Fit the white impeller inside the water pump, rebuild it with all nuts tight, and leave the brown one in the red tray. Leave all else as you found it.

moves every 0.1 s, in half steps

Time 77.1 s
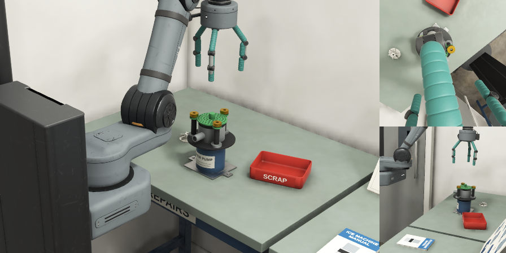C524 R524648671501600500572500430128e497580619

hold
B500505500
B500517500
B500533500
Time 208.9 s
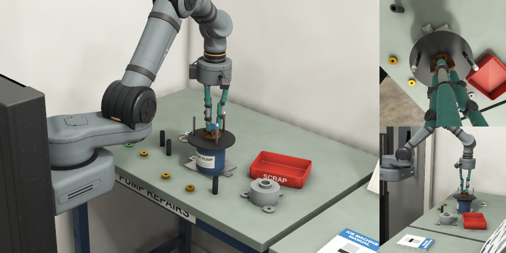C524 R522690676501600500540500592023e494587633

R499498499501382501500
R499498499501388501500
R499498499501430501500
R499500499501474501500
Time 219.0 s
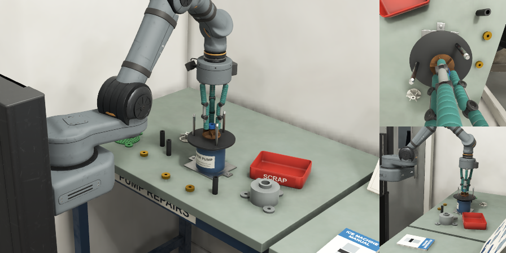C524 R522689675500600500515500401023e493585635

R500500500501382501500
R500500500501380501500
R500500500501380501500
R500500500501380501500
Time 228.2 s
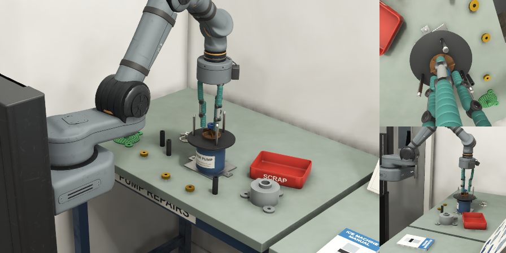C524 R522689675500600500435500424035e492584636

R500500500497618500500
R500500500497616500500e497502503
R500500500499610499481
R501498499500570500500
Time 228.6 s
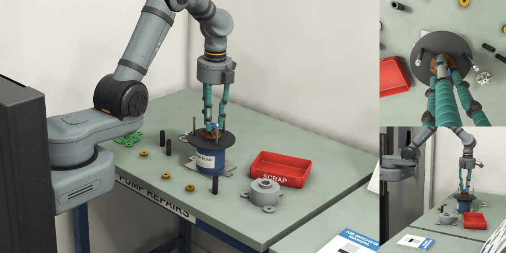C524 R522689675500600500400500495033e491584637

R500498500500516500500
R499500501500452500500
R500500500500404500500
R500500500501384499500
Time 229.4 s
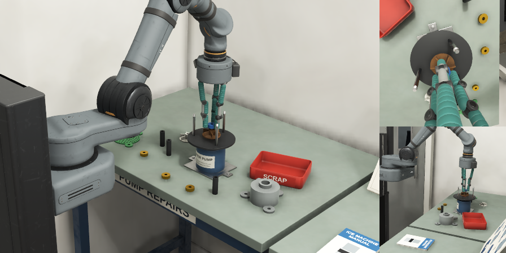C524 R522689676500600500482500402024e492585635

R499500499501380501500
R499500499501382501500
R499500499501382501500
R501500499501382501500
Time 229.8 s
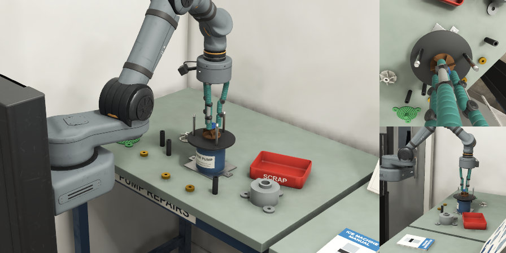C524 R522689676500600500566500425024e493586634

R501500499501382501500
R501500499501382501500
R501500499501380501500
R501500499501382501500
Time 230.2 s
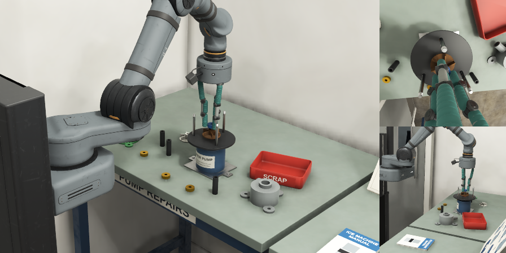C524 R522689676500600500600500504024e494586633

R501500499501380501500
R501500499500380500500
R500500500500382500500
R500500500501382501500
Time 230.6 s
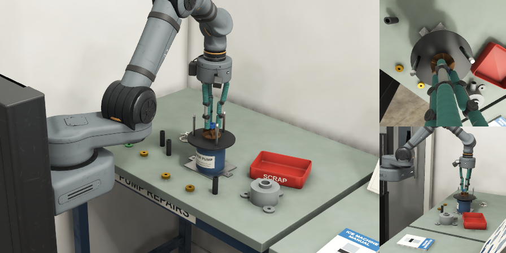C524 R522689676500600500559500581024e494587632

R500500500501382501500
R500498500501382501500
R500494500501390501500
R500494500501430501500
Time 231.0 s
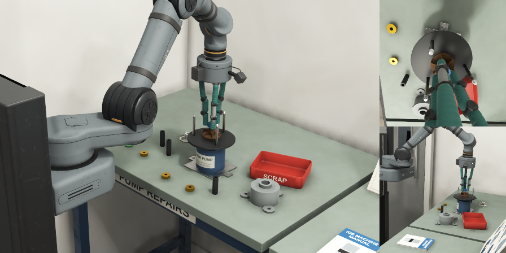C524 R522688675500600500481500598024e495588632

hold
R500500500500496500500
hold
hold
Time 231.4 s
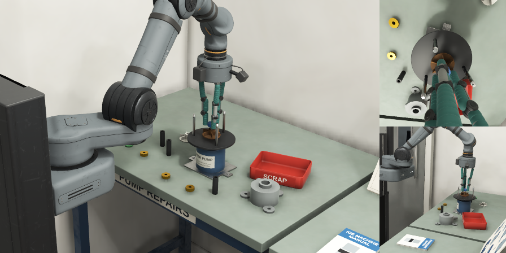C524 R522688675500600500476500597024e495588631

R500474500
R496448502
R476438502500504500500
R451444503500506500500
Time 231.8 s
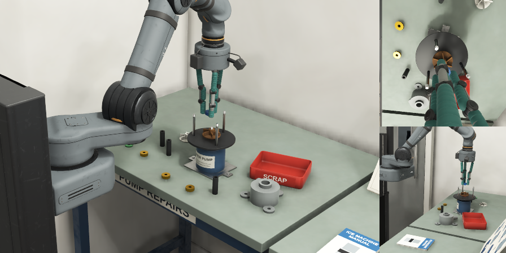C524 R519677676500600501478499598024e492584629

R418462503499506499500
R393484504497508500500
R387518505499508501500
R398552504499508501500
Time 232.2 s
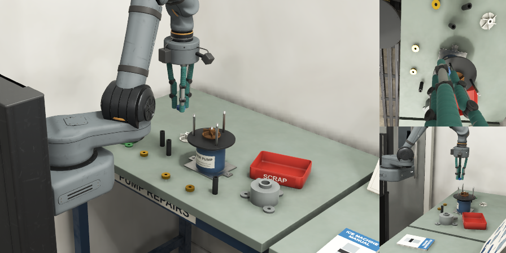C524 R497677677501600500483500599024e480578626

R422582502499508501500e480514525
R441604502500508503500
R460614502501508501500
R475618501501508501500
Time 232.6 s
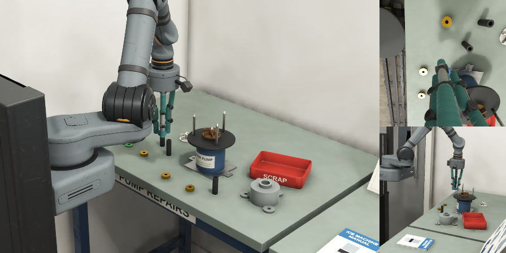C524 R485700677500600499489501599024e477584635

R486612501501508501500
R496600499503506500500
R501582499503504500500
R501562499
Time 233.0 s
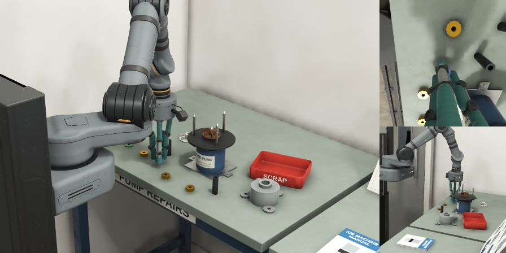C524 R483720677500600500493500600024e478595647

R503534500
hold
hold
R501502501500500500512
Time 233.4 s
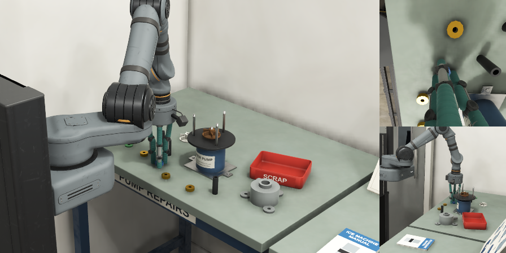C524 R483722677500600500493500600024e479598648

R501500501
hold
R501494499
R500468500
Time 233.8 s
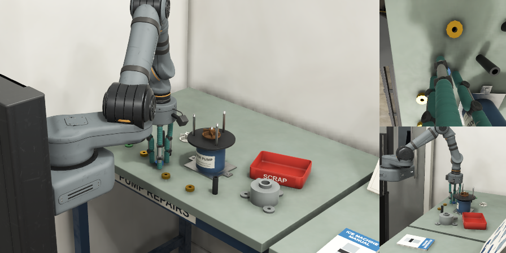C524 R483721677500600500493500600036e479597648

R500438500500502500500
R503414500500510500500
R506400500499520501514
R513388501497526500500
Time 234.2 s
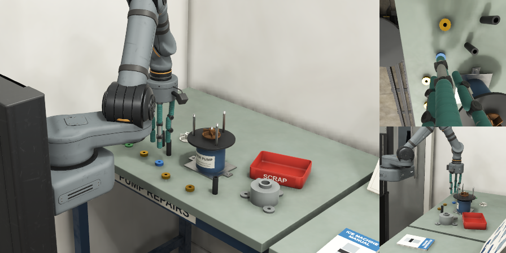C524 R484701677500600501503499600036e477586639

R521384501497526500500
R538382500500526500500
R557392498500526500500
R582410497497526500500
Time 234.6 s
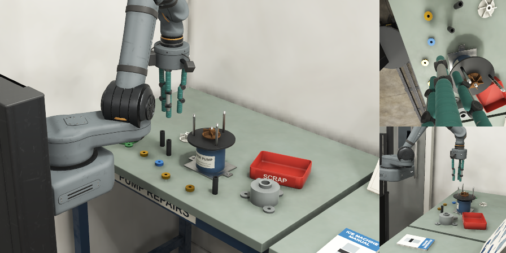C524 R494677677500600501523499597040e478578626

R600438497497526500500
R613476498499526501500
R613506495500526500500
R589526495499526499500
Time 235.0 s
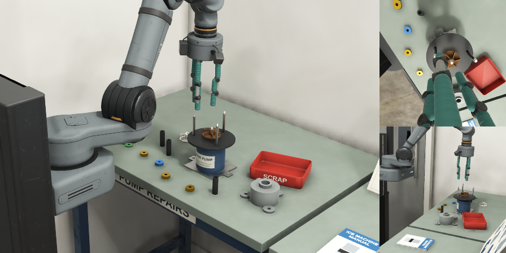C524 R517673676499600500541500591050e488581627

R558534496500524497500
R527522500500514497500
R508508500
hold
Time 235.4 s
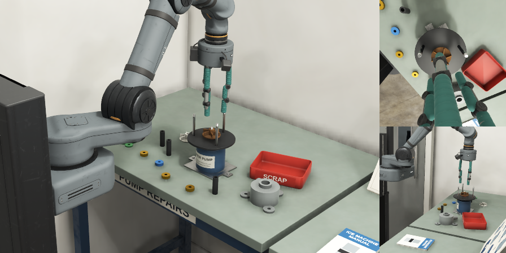C524 R522677676500600500549501587050e492584629

hold
R500524500501500499486
R500550500
R500562500
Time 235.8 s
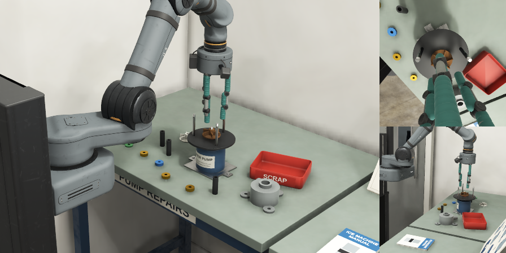C524 R522684676500600500549500587043e493585630

R501562499
R500552497
R500538500
R500520500
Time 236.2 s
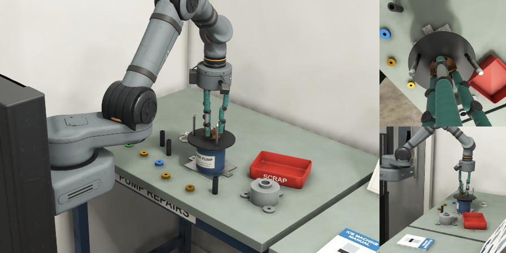C524 R522694675500600500549500587036e496589633

R500506500
hold
hold
hold
R500500503
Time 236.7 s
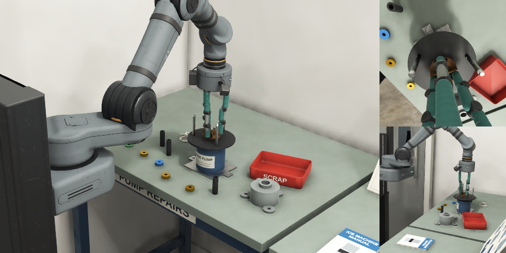C524 R522694675500600500549500587036e496589633

R500500503500500500477
hold
hold
hold
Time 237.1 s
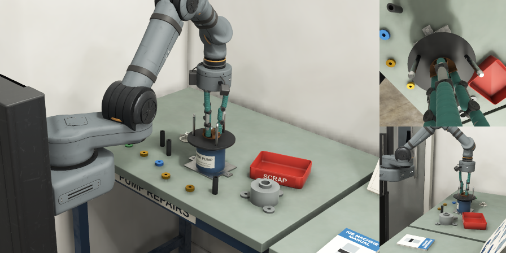C524 R522694676500600500549500587024e496589634

hold
hold
hold
hold
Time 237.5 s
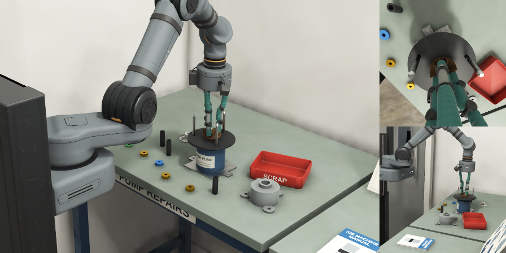C524 R522694676500600500549500587020e496589634

R500496500
R500474500
R499450501
R500436500
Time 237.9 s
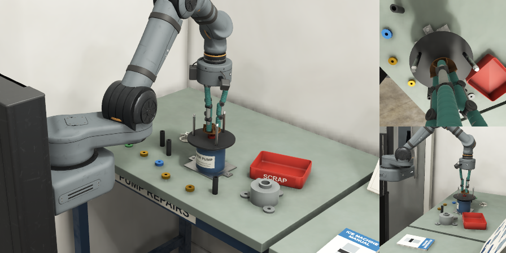C524 R522689676500600500549500587020e494587632

R503440500
R522464493499500501500
R549492488
R581522480
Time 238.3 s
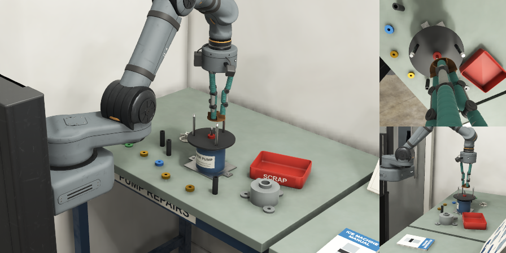C524 R527680674500600500549500587020e496586630

R602542472
R613554468
R615560470
R608566471
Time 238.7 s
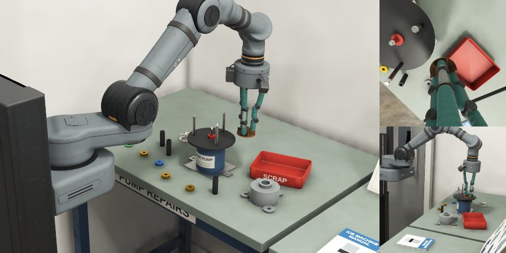C524 R550691668499600499549501587020e511598631

R601568473
R578560480
R553550486
R527528495
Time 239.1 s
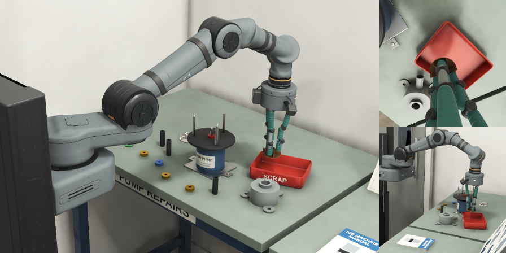C524 R567704663499600500549501587020e523612631

R508510500
hold
hold
R499522501
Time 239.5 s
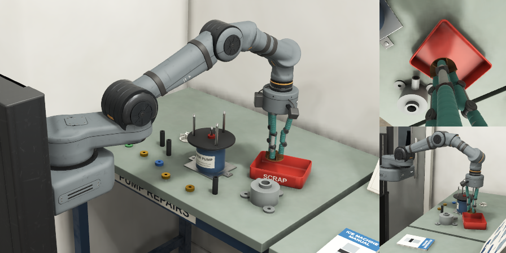C524 R568705663500600500549500587020e523613631

R497544503
R496558504
R499556504
R499546501
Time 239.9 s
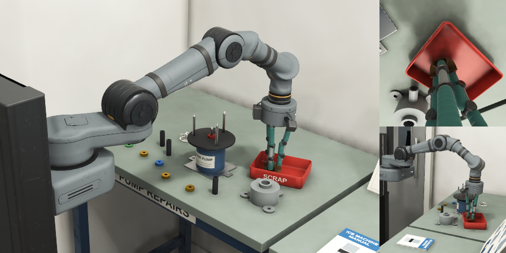C524 R568716664500600499549501587020e525619632

R500530500
R500516500
hold
R500504500
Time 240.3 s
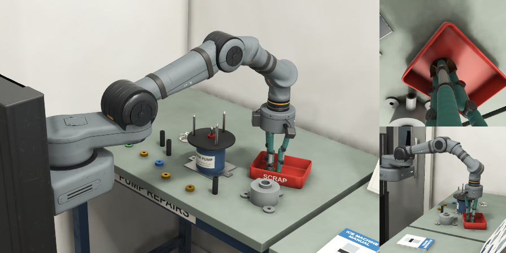C524 R568720664500600500549500587020e525621633

hold
R500504500500500500516
R500502500
hold
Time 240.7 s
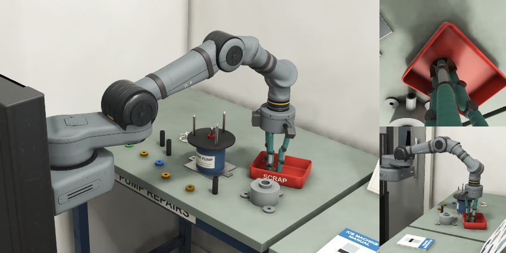C524 R568720664500600500549500587027e525621633

R500500500
R500494500
R500474500
R500454500
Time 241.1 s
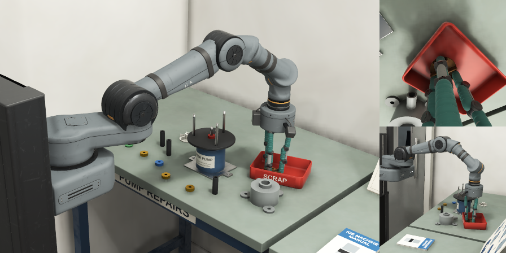C524 R568718664500600500549500587036e525619632

R500440500
R499434501
R495418506500498500500
R485402516500496500500
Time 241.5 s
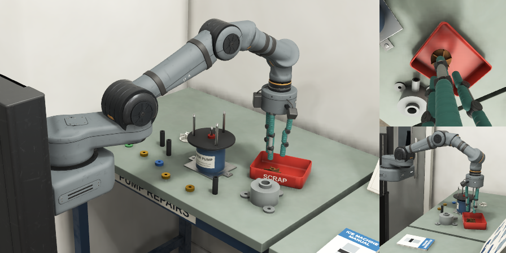C524 R568703664501600500549499587036e522611631

R466396531499496501500
R447402549499496501500
R429418568499496501500
R417436578499496501500e451480542
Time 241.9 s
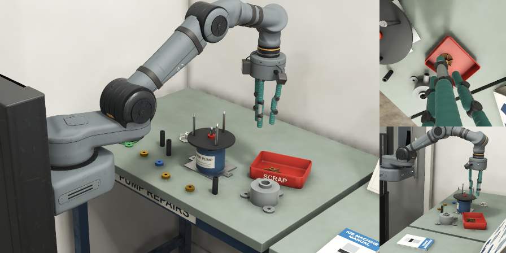C524 R557682674501600500546499589036e513602635

R409458584499496501500e450490546
R406476587499496501500
R403496590499496501500
R403510593500496500500
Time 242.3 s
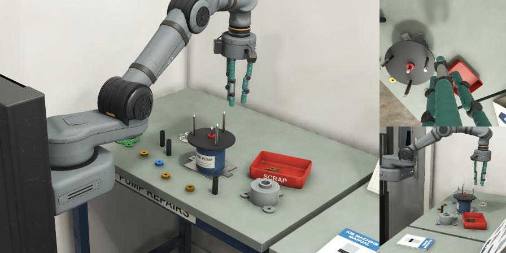C524 R537676693500600500543500590036e502600647

R406526590500496500500
R409538585501496501500
R416556580501496501500
R425572572500496500500
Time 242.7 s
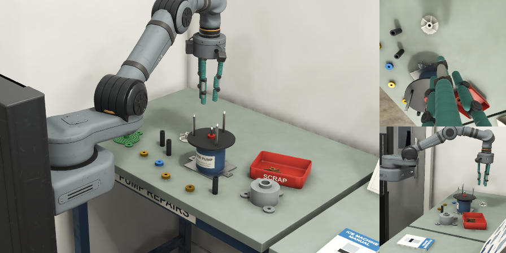C524 R517684712500600500541500591036e491606660

R435590562501496499500
R448602550503496500500
R470600530503496500500
R488586513503496500500
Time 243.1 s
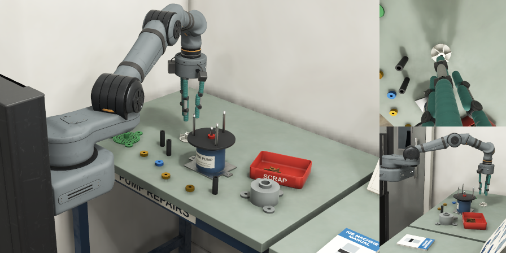C524 R505705723500600499538500593036e485618670

R497552506
Re506514497
R503500500
hold
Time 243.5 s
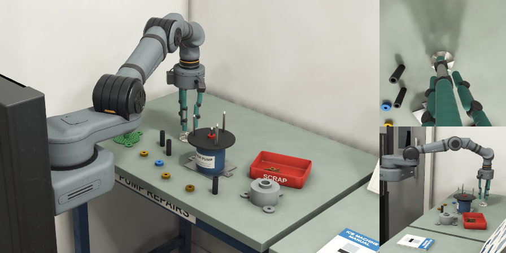C524 R505711724500600500537500593036e485622670

R501504499
R500524503
R502542504
R502546504
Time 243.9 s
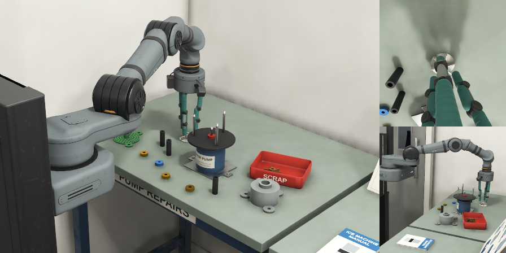C524 R505716724500600500537500593036e486625671

R501540501
R500520500500500500500
hold
R500500500
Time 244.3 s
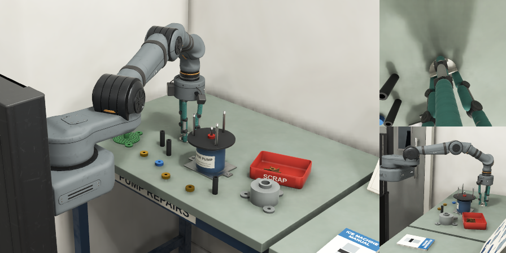C524 R505721724500600500537500593036e486629672

hold
R500500500500500500477
R500500500
hold
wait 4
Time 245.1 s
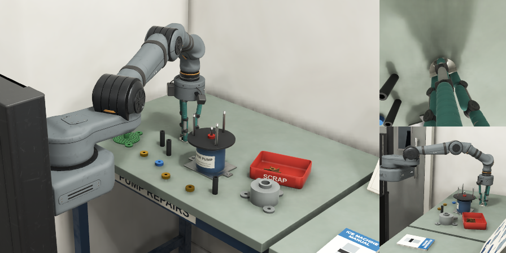C524 R505722724500600500537500593024e486629672

hold
hold
hold
hold
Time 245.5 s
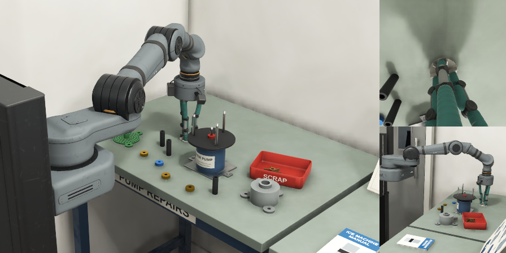C524 R505722724500600500537500593020e486629672

R500500500500500500490
R500498500
R500490500
R500478497
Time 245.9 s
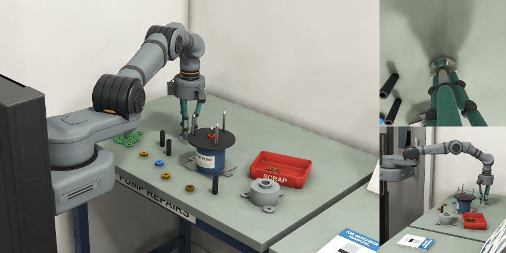C524 R505720724500600500537500593020e486628672

R506452481
R513428463
R523416440
R528418422
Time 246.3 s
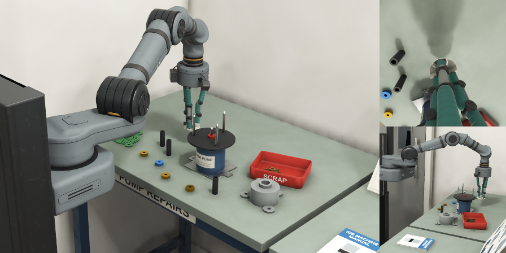C524 R509705715501600501537499593020e488614664

R530424414
R530430411
R531434407
R531440404499498501500
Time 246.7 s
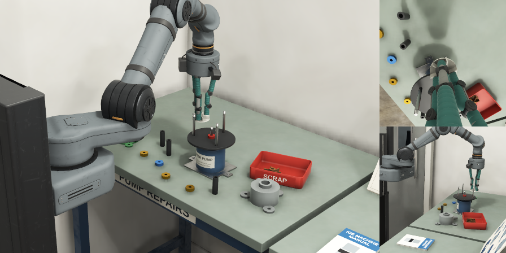C524 R515690695501600501537499593020e492598647

R534446404
R533454408
R525474428e512478443
R518496451
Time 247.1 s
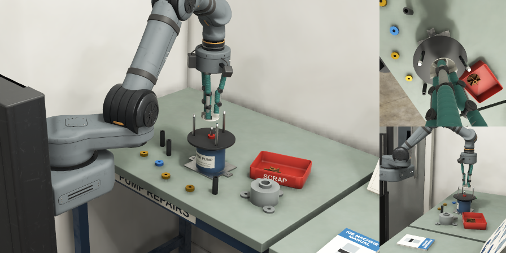C524 R521682678500600501536499593020e494588630

R510512474
R502518491
R500516500
R500508500
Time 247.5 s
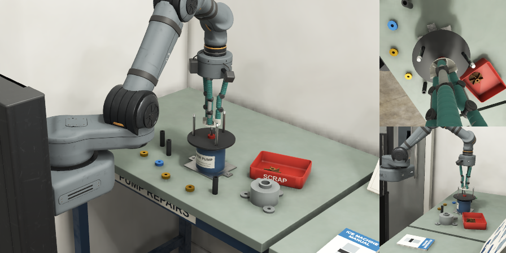C524 R522685676500600500536500593020e495589628

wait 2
R500500500
hold
R500502500
R500510500
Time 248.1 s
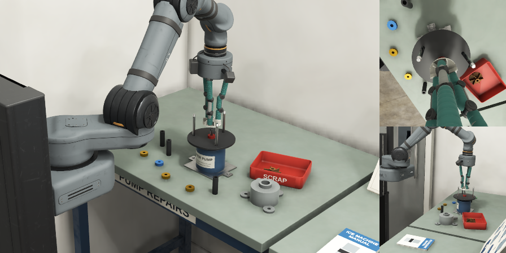C524 R522685675500600501536499593020e495589628

R500516500
R500518500
R501516501
R500514500
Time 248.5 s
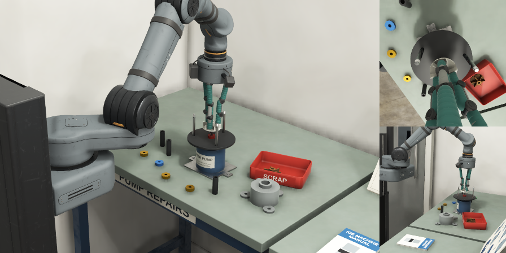C524 R522689675500600501536500593020e496590629

R500512500
hold
R500508500
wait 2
R499506501
